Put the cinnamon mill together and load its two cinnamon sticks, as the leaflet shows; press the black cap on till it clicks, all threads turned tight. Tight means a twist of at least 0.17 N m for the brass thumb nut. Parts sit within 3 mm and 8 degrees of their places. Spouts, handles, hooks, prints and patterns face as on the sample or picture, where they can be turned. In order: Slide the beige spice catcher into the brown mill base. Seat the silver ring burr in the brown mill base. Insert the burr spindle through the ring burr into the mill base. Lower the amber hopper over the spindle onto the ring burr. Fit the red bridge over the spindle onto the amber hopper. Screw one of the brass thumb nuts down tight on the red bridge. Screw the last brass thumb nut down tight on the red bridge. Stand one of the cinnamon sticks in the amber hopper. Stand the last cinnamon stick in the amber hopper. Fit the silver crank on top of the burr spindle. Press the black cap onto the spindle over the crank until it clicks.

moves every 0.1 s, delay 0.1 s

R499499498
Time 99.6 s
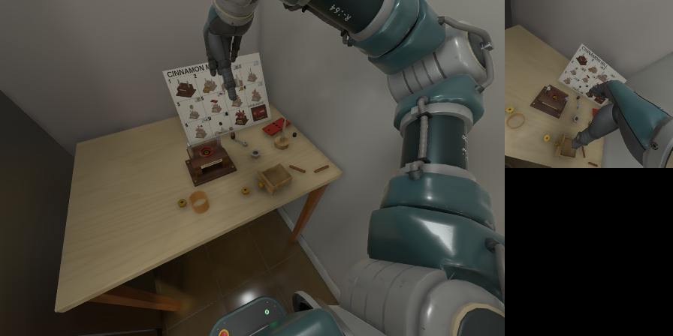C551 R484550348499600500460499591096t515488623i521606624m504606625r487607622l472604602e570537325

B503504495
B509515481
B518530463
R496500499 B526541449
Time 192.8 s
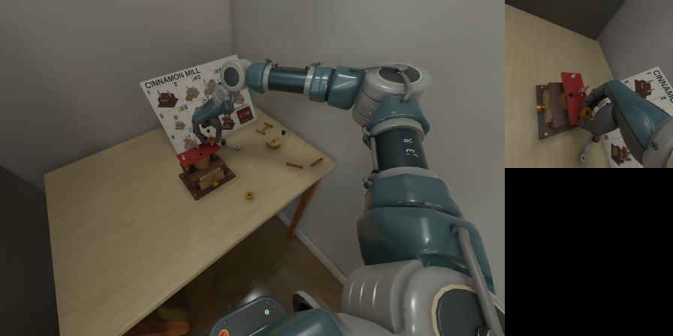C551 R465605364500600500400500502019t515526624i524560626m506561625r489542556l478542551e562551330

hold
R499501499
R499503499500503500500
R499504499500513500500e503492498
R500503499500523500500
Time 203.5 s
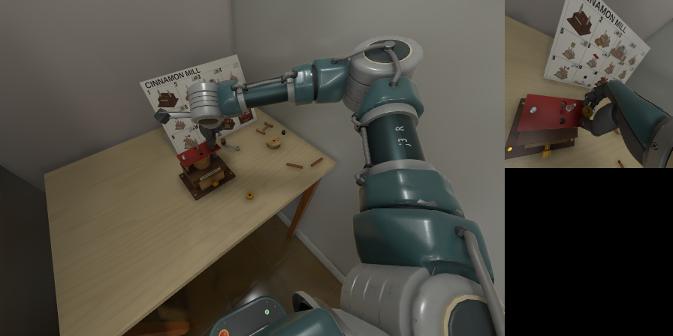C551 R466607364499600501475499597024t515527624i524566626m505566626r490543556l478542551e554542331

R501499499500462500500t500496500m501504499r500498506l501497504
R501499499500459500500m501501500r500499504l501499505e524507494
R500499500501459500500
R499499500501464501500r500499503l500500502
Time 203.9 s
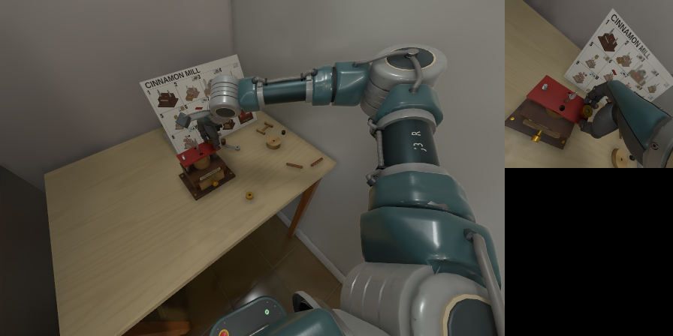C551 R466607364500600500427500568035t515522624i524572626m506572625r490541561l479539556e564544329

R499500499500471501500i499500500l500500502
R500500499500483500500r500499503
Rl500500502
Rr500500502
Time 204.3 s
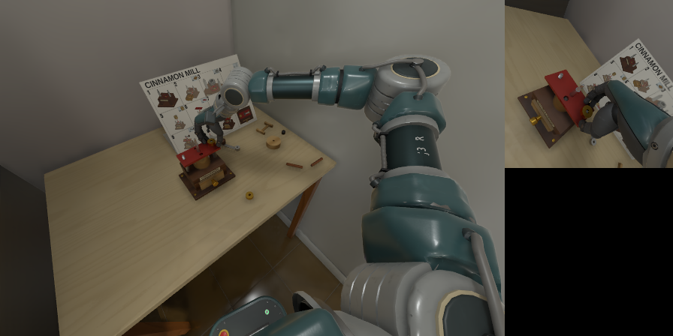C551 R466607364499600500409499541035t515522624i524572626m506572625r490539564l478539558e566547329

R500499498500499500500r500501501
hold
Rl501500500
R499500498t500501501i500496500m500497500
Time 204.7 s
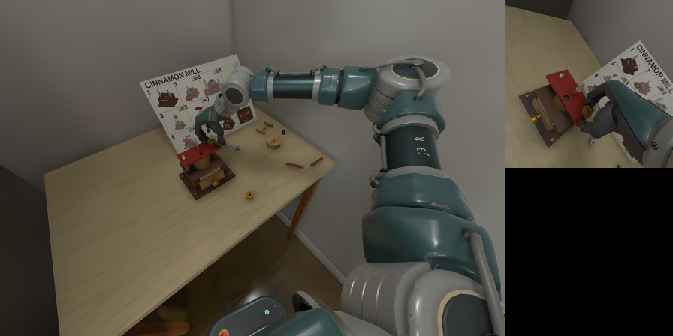C551 R466607364499600500408499539035t515522624i523572626m506572625r490540566l478539559e566548329

Rt500504501i500493500m500495500
R499500498t500505500i500493500m500495500
Rt500506500i500493500m500495500
Rt500506500i500498500m500495500
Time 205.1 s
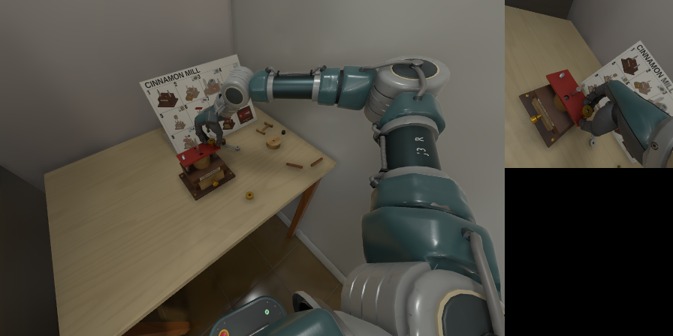C551 R466607364499600500408499539026t515526625i524566626m506567625r490540566l479539559e566548329

Rt500505500i500499499m500494500
R500500498500501500500t501505498i499493498m500497499
Rt502517494i498487496m499492496r500500498l500500498
R500499498t503523491i498484495m499489494r500500497
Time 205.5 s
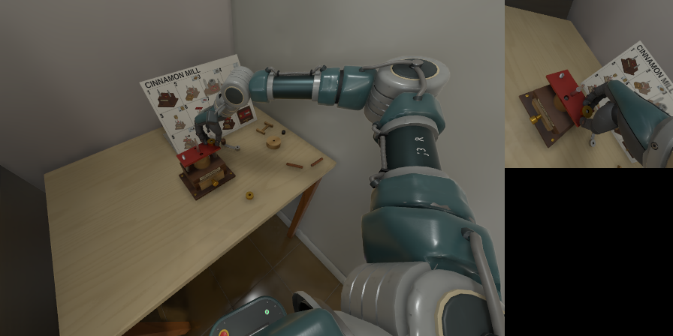C551 R466607364499600500408499540021t515529625i524564626m506564626r490540566l479539559e566548329

Rt503526491i498484495m500488495l500500497
R500499499501501500500t503525491r500500497
R500499498501505500500t503527489i497483494m500487494r500500497l501501498e498495500
R500499498500509499500t503529489i496482494m499486494l501501498
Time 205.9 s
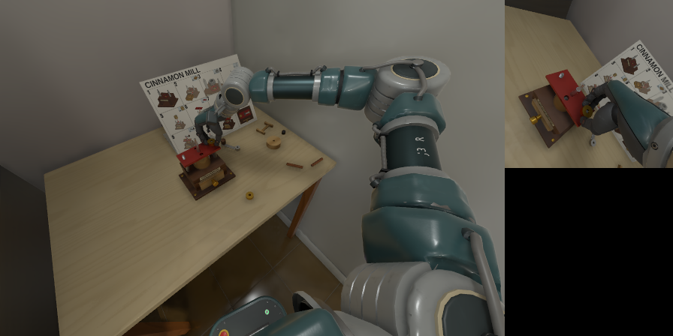C551 R466607364499600501409499541019t515530624i525563626m507564625r491540562l479539556e566547328

R499499498500514499500t503530487i496482493m499485493r499500497l500501498
R500499498500519500500l500500498
R500499498500522500500r500501497l500500498
R500499498500523500500
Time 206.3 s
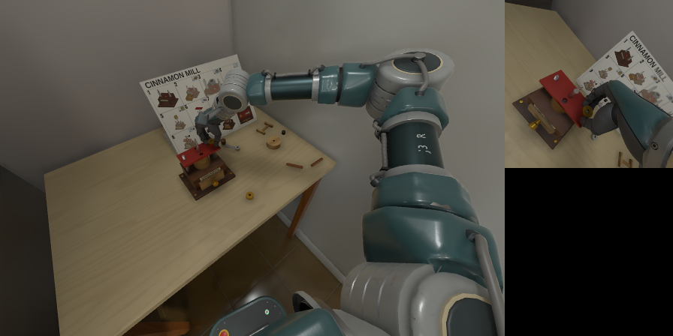C551 R466607364499600501417499556018t515530624i524563626m506564625r490540559l479541554e565545328

R499499498500523500500t504529488i497481493l500501498
R499499498500523500500e487494503
R499499498500523499500r499501499
R499499498500522499500
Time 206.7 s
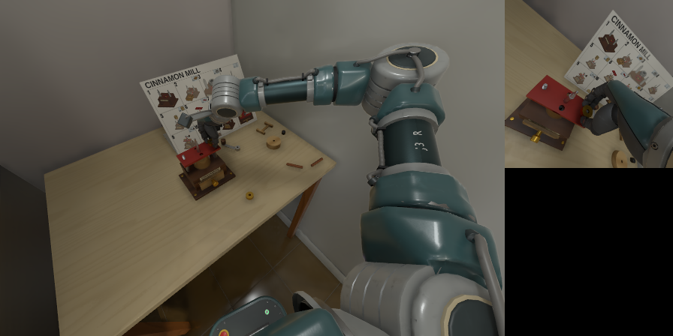C551 R466607364499600500443499582018t515531624i525563626m507564625r490541557l478541551e560542329

R499499498500522500500
R499499498500522500500r500502499
R499499498500518500500e485494502
R499499498500513499500
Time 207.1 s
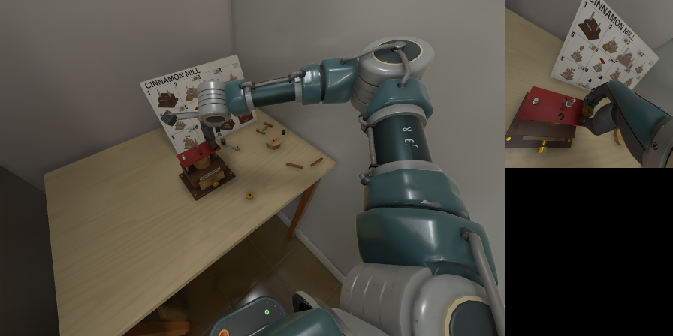C551 R466607364499600500467499595018t515530624i525563626m507564625r490542556l478541551e556542331

R499498498500507499500
R499499498500503500500
hold
hold
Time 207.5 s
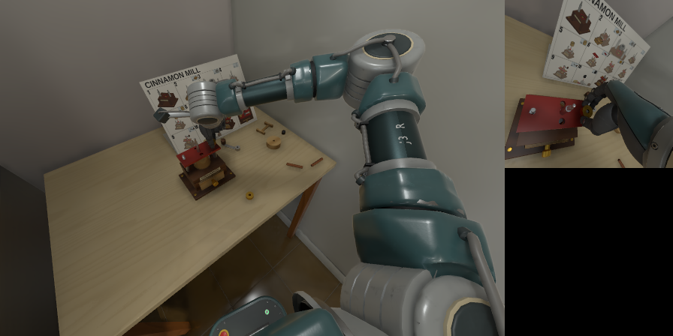C551 R466607364500600500480500598018t515530624i525563626m507564625r490543556l478541551e552540331

R499498498t504524491i496485495m499488495
Rt501510497i499494498m500495498
R499498498500499500500t500499500i501500500m500501500
R499499498500496500500t500499500i501501500
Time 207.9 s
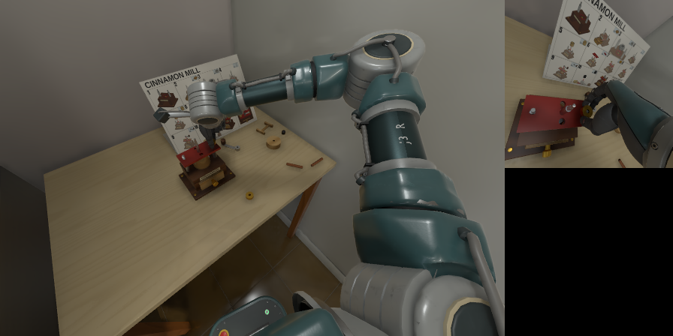C551 R466607364499600500480500598019t515530624i525563626m506564625r490543556l478541551e552540331

R499499498500485500500t500499500i500502500m500501500
R500500499500473500500t500498500i499502500m500501500
R501500499500463500500t500495500i499506500m500504500r500499501l500500501
R501500499500457500500t500494500i499507499m500508499r500498504l500500503e523503494
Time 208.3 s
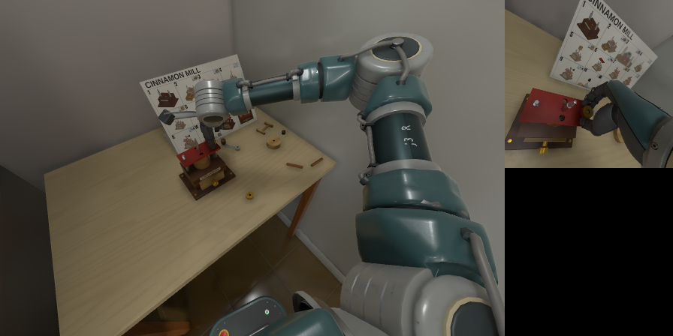C551 R466607364499600500461500592024t515528624i525565626m506567626r490543556l478541551e557541330

R501499500500457500500l500499503
R500499500501460500500i499502500m500502500r500499506l501498505
R500500500500462500500m500498500l500499503
R500500499500463500500r500500504l500500503
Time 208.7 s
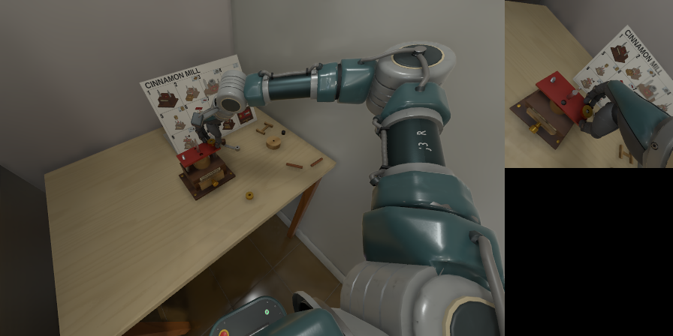C551 R466607364500600500413500550036t514522624i524572625m506574625r490541562l478540556e565545329

R500499499500466501500m500499500r500500502l500500502
R500499498501477501500r500500502e497513503
Rl501500501
R499499498r500499501l501500501
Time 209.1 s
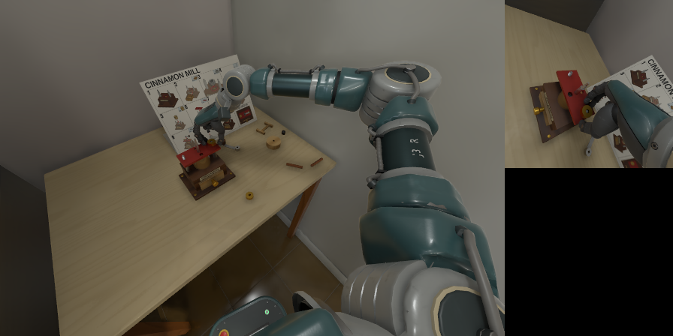C551 R466607364499600501401499513035t514522624i524572626m506572625r490541565l478540558e564550329

R499500498500500500500r500499501
Rl500499501
Rt501502500i500497500m500498500
Rt501504500i500494500m500495500
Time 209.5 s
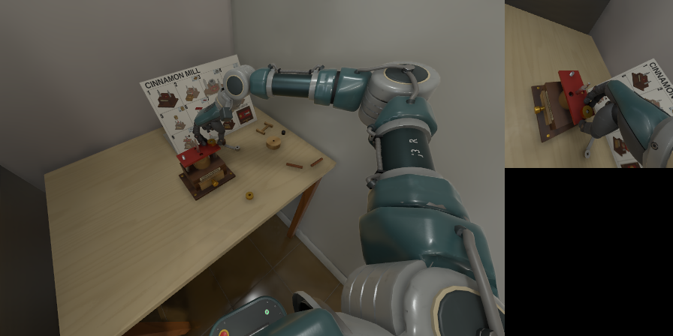C551 R466607364499600501401499512035t515522624i524572626m506572625r490540566l479539559e564550330

R500500499t500504500i500494499
R500499499t500504500i500494499m500495500
Rt500503500i500495500m500495500
Rt500503500i500501500m500495500
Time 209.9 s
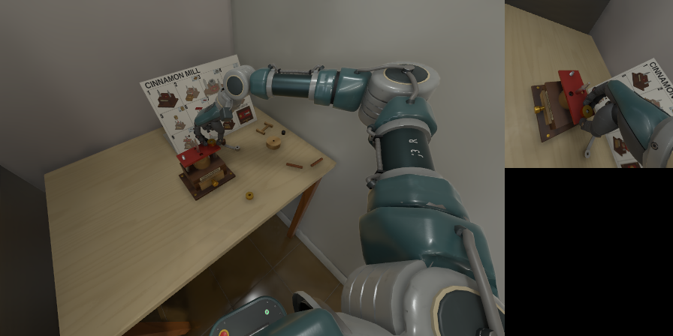C551 R466607364499600501401499512024t515527624i524565625m506566625r490540566l478539560e564550330

Rt500503500m499500500
Ri499497499m500498499
Rt501512497i499491498m500493497r500501498l501501498
R499500498500501499500t501518494i499488497m500489496r500500497
Rt502520493i498487497m499488495r500500497l501500497
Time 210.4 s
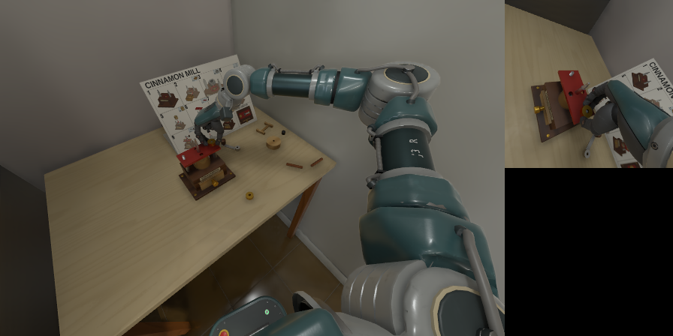C551 R466607364499600501401499512020t515529624i524564625m506564625r490541565l479539558e564550329

R500499498500505500500t502521493r500500497l500500498
R500499498500510500500i498488496r500500497l500500498
R500499498500516500500t502522492r500500497l500500498
R500499498500521500500t502524491i498487495m500488495r500500497l501501498e501485497
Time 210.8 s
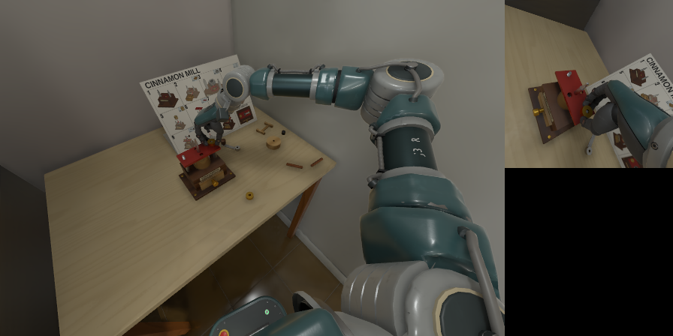C551 R466607364499600500402499522019t515530624i524563625m506563625r490540561l479540556e565549329

R500499498501524500500t503525490i497486495m500487494l500501498
R499499498501524500500t503527489i497485495m500486494r500501497l500501498
R499499498500525500500t504528488i497484494m500485493l500500498
R499499498500525500500l500501498
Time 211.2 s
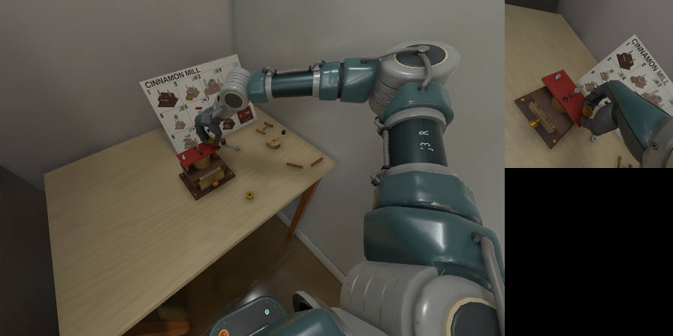C551 R466607364499600501417499556018t515530624i524564625m506563625r490541557l479541552e564541328

R499499498500525500500r499501499
R499499498500524500500
R499499498500524500500e486494503
R499499498500525500500r500502499
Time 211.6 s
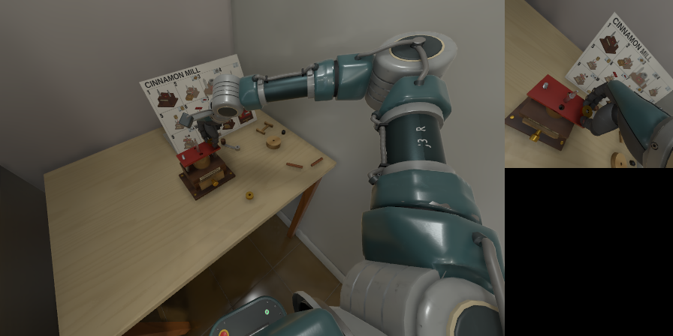C551 R466607364499600501438499578018t515530624i523563625m507563625r490542556l478542551e562540328

R499499498500525500500
R499499498500524500500e482495503
R499499498500520500500
R499499498500515499500
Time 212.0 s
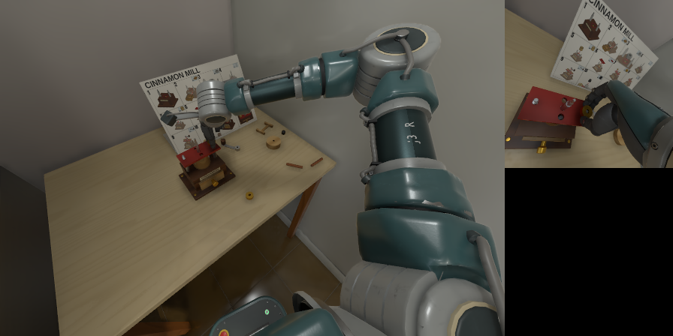C551 R466607364499600501467499594018t515530624i523563625m507563625r490543556l478542551e555537330

R499499498500508500500
R499499498500503500500
hold
hold
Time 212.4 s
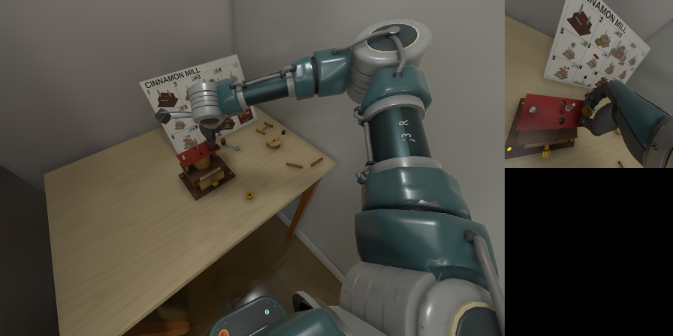C551 R466607364499600501477499597018t515530624i523563625m506563625r490543556l478542551e552537330

R499498498t502516495i499491497m499492497
Rt500502500i500499500m500499500
R499498498500499500500t500499500i500501500m500501500
R499499498500496500500t500499500i500501500m501501500
R500500498500485500500t500499499i500502499m500501499
R500500499500473500500t500498500i500502500m500502500e521503496
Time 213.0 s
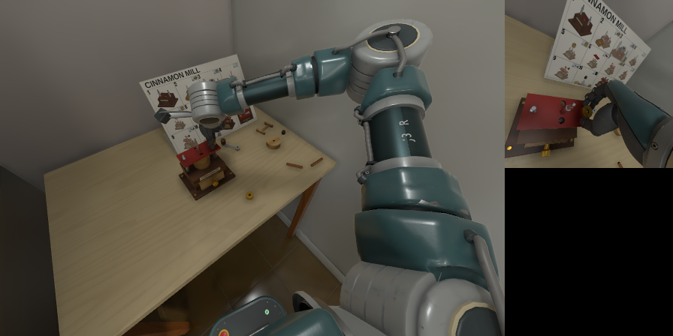C551 R466607364499600501475499597023t515528624i524566625m506566626r490543556l478542551e552537330

R501500499499463500500t500494500i500506500m500506499r500499502l500499501
R501499499500459500500m500506500r500498506l500499503e522505495
R501499500500459500500m500504500r500499504l500499503
R500499500501461500500m500501500r500497504l501499505
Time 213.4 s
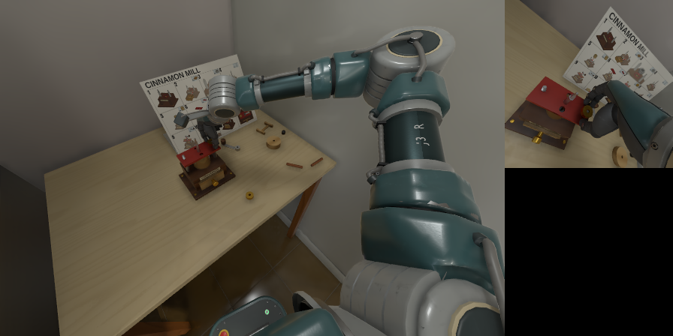C551 R466607364500600500429500571034t515523624i524571625m506572625r490542560l478541553e563539328

R499500500500463500500r500498504
R500500499500464500500l500500503
R500500499500465500500r500500502l500500502
R500500498501474501500r500500502
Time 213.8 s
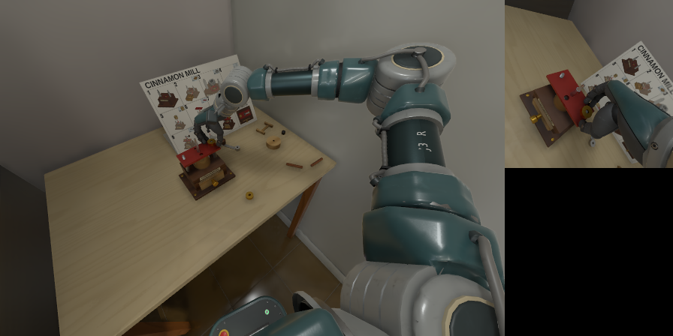C551 R466607364500600500404500527035t515522624i524572625m506572625r490539564l478540558e564547329

hold
R500499498500497500500r500501501l500499501
hold
hold
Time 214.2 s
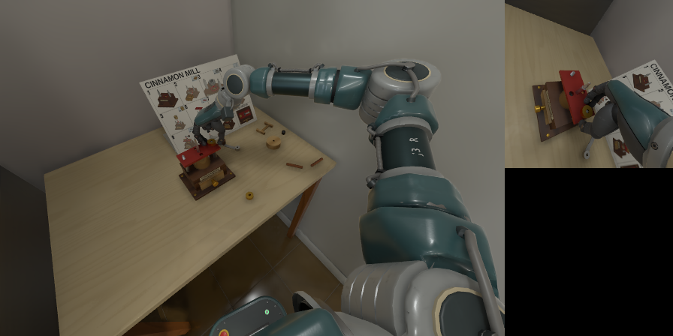C551 R466607364499600500401499510035t515522624i524572625m506572625r490540566l478539559e564549330

Rl501500500
Rt500504500i500496500m500496500
hold
Ri500496500m500496500
Rt500503500i500496500m500496500
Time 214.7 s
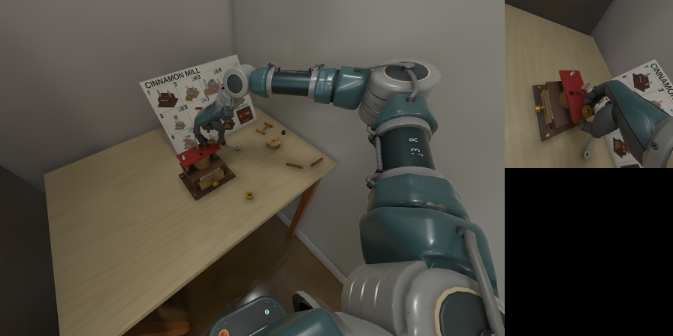C551 R466607364499600500401499510029t515525624i524569625m506569625r490540566l479539559e564549330

Ri500496500m500496500
Ri500496500m500496500
Rt500503501i500501500m500501500
R500500499500501500500m500501500
R500500499500502500500t500499500i499498500m500499500
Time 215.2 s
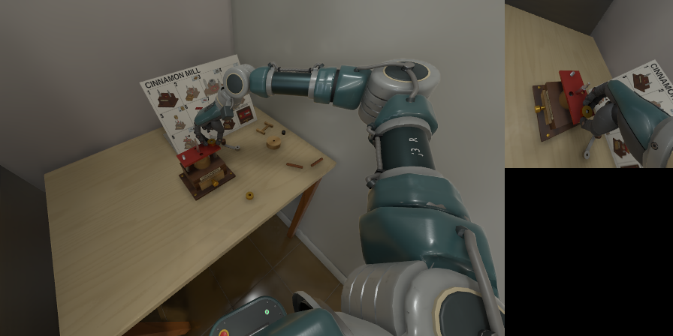C551 R466607364499600500401499510023t515528625i524566625m506567625r490540566l479539559e564549330

R499500498500506500500t501511497i499492499m500492498r500500499l500500499
R499499498501510500500t502523492i498486496m499487495r500500497l500500497
R500499498501516500500t504530487i498483494m499485493
R500499498500521500500t504529488r500500497l501500497
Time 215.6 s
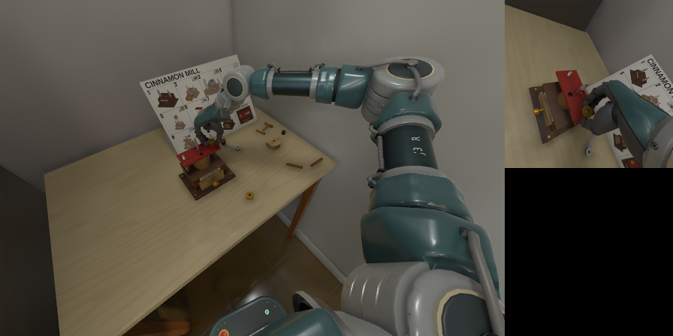C551 R466607364499600501402499520019t514530624i524563625m506564625r490540564l479539557e565548329

R499499498500524500500t504530488i497483494m500485494r500500497e499482497
R499499498500525500500t504529488l501501498
R499499498500525500500r500500497l500500498
R499499498500525500500
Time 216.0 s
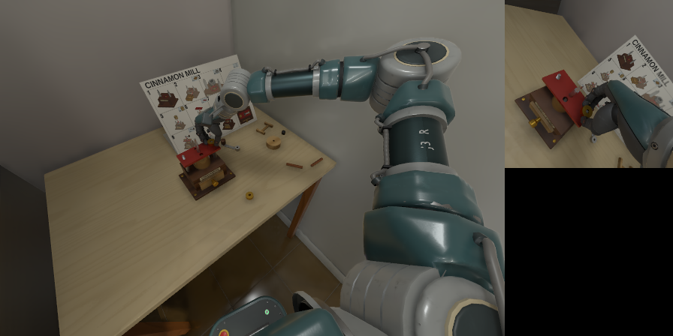C551 R466607364499600501416499555018t514530624i524563625m507564625r490540560l479540554e564540328

R499499498500525500500r500501497l500500498
R499499498500525500500e489491501
R499499498500524500500
R499499498500524499500t506530487r499501499l500501499
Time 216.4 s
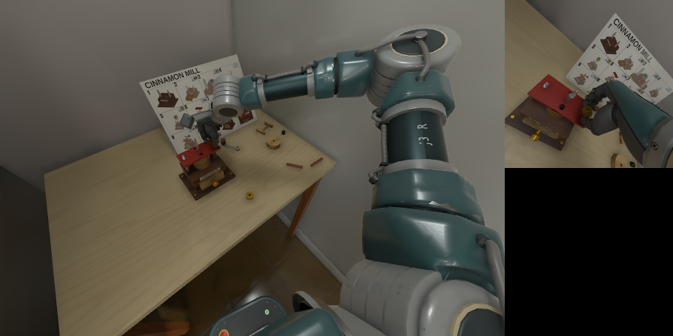C551 R466607364499600501440499580018t514530624i524563625m507564625r490541557l479540552e560537328

R499499498500525500500
R499499498500524500500
R499499498500520500500m498484493r500501499l500501499
R499499498500514500500e487494501
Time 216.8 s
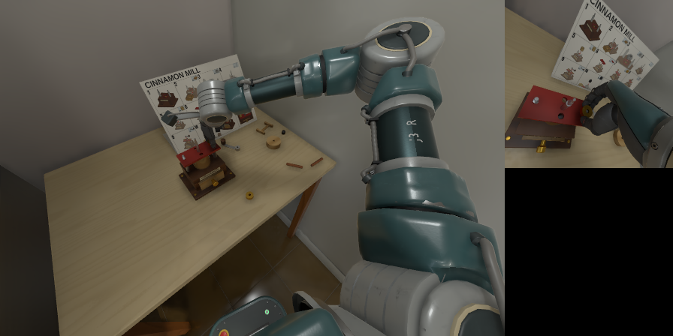C551 R466607364499600501468499595018t515531624i524563625m506564625r490542557l478541551e554536329

R499499498500508500500
hold
hold
hold
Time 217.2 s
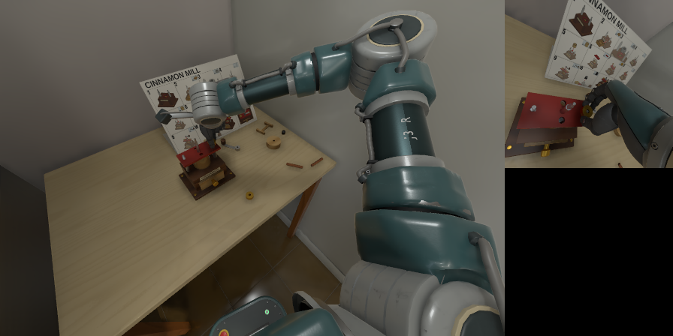C551 R466607364499600501475499597018t515531624i524563625m505563625r490542556l478541551e552534329

hold
hold
R499498498
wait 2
R499497498t502515495i498491497m501492497
Rt501500500i500499500m500499500
R499497498500499500500t500499500i500501500m500501500
R499498498500496500500t500499500i500501500m499501500
R500499498500485500500t500499499i500502499m500501499
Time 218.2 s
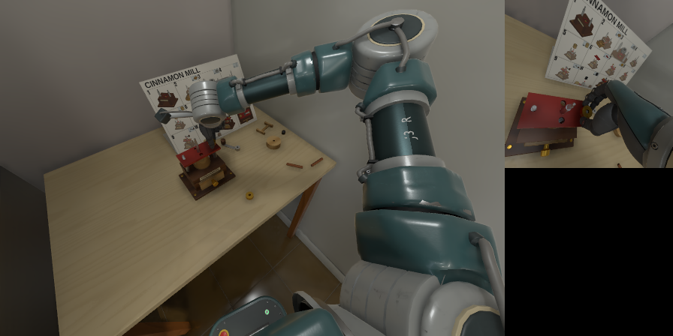C551 R466607364499600501474499597022t515529624i524565626m505565626r490542556l478541551e552534329

R500500499500473500500t500498500i500503500m500502499
R501500499500464500500t500493500i500507500m501507499r500500503l500500502
R501500499500460500500i500505500m501508500r500499504l500499503e521503495
R500500500500460500500m501504500r500497504l501498506
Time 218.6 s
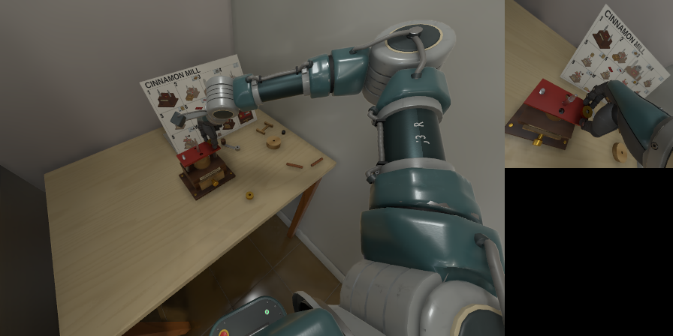C551 R466607364499600500433499575034t515523624i524571625m505572625r490542559l478541553e561536328

R499499500500461500500m501500500r500499505
R499500500500463500500r500500504l500500503e510526503
R500500499500464500500r500501503l500500502e508537505
R501500499500465500500r500500502l500500502
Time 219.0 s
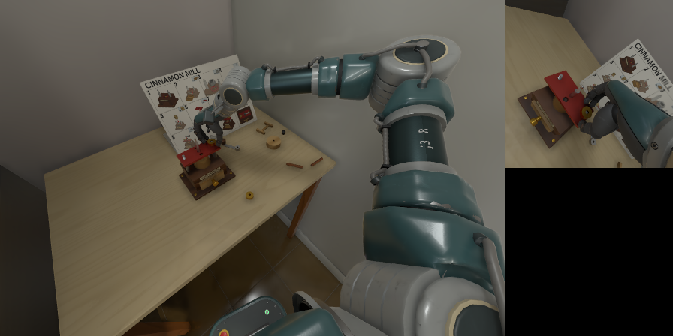C551 R466607364499600500407499537036t515521624i524572625m506572625r490541563l478540557e564541328

R500500498501473500500r500500502
R499499498501486500500
hold
hold
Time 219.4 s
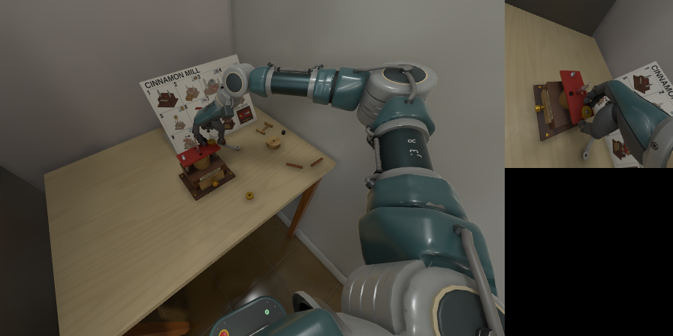C551 R466606364499600501400499508036t515521624i524572625m506572625r490541566l478540559e564550330

R500501498500500500500
hold
Rt500502500i499497500m500497500
Rt500504500i499495500m500496500
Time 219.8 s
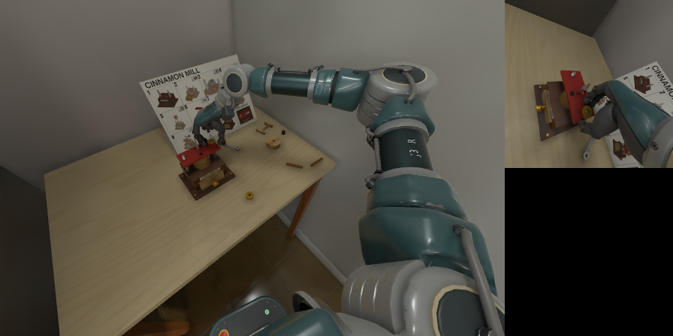C551 R466607364499600500400499507036t515521624i524572625m506572625r490541566l478540559e564550330

Ri500495500m500496500
R500499499t500503500i500495500m500496500
Rt500503500i500495500m500496500
Ri500497500m500496500
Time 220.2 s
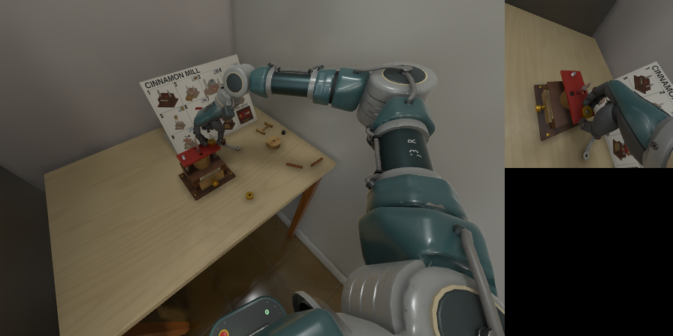C551 R466607364499600500400499507024t515526624i524565626m506566625r490541566l478540559e564550330

R499500499500501500500t500503500i500500499m501500500
Rt500503501i500501500m500501500
R500499498t500500501i500498500m500499500
R500499498t501512497i499491498m499492498r500500499l501500499
R499500498500502500500t502524491i498485495m499487495r500500497l501500497
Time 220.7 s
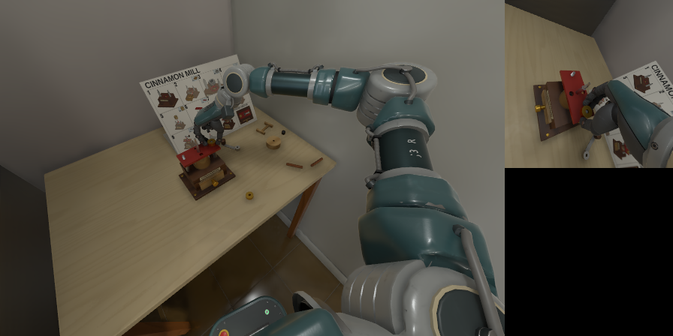C551 R466607364499600500400499508023t515528625i524565626m506566626r490541566l478540559e564550330

R500500498500506500500t503530487i497483494m499485493
R500499498500511500500t503529488r500500497l500500498
R500499499501517500500t503529488i497482494m500485494r500500497l500500498
R499499499501522500500l501501498
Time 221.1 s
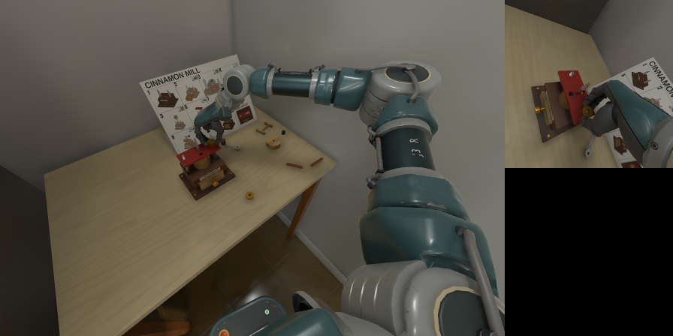C551 R466607364499600500402499519018t514530624i524563625m505564625r490541562l479540556e565548329

R499499499500524500500r500500497l501501498e500482497
R499499499500524500500
R500499499500525500500t509529488i497484494m500484493r500501497l500500498
R500499499500525500500
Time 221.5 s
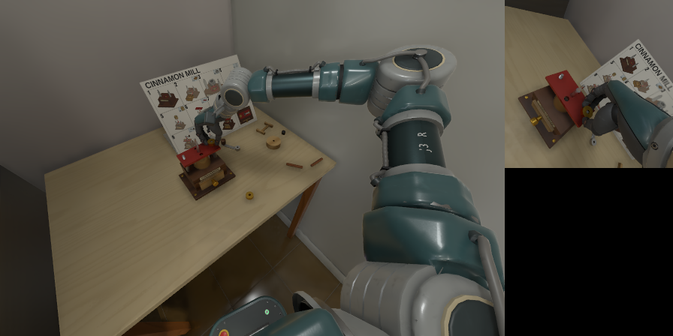C551 R466607364499600501413499550017t510531623i525561625m506564625r490541559l479541554e565542328

R500499499500525499500t511529488l500500498
R500499499500525499500
R500499498500525500500t512529488m499483492r499501499l500501499
R500499498500525500500e486492502
